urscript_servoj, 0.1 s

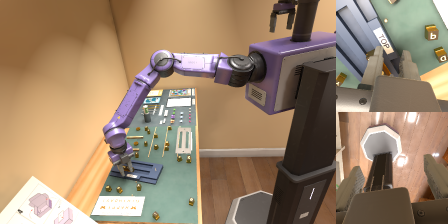R joints 152 50 65 110 -1 -127 101, 376 -195 499, 0 0 -100, 0 -100 0, 94. L joints 114 57 -62 75 74 -59 99, 107 751 71, 0 -1 -100, -34 94 -1, 28. Torso joints 828. Base. Camera -594 673 729, 85 -18 -50, -26 -96 -11
servoj([2.6604, 0.8771, 1.1358, 1.9245, -0.0211, -2.2129, 1.7576]) # right
rq_move(0) # right
servoj([1.9826, 0.9936, -1.0751, 1.3030, 1.2852, -1.0221, 1.7349]) # left
rq_move(179) # left
set_torso([0.828])
set_base([0.000, 0.000, 0.0000])

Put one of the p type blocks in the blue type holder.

servoj([2.0115, 1.0905, -1.0909, 1.1997, 1.2276, -1.0449, 1.3038]) # left
set_base([0.000, 0.000, 0.0001])
